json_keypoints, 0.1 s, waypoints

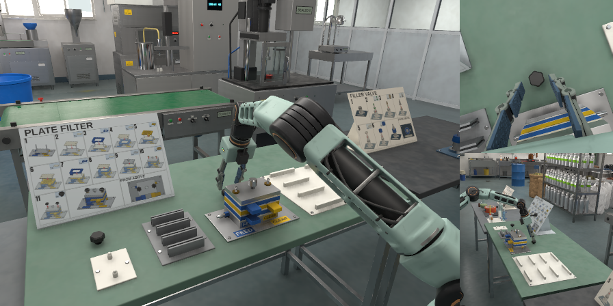R 746 -42 63, 33 -4 -94, -16 -99 -1, 54. Base. Camera -54 510 577, 76 -52 -39, -56 -83 2
{"arm": {"points": [705.7, -36.8, 176.4, 751.9, -5.7, 63.9, 739.8, -78.5, 63.0]}, "base": [0.0, 0.0, 0.000]}

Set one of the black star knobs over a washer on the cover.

{"arm": {"points": [704.0, -37.2, 164.1, 750.3, -6.2, 51.6, 738.3, -79.1, 50.8]}, "base": [0.1, 0.3, 0.000]}
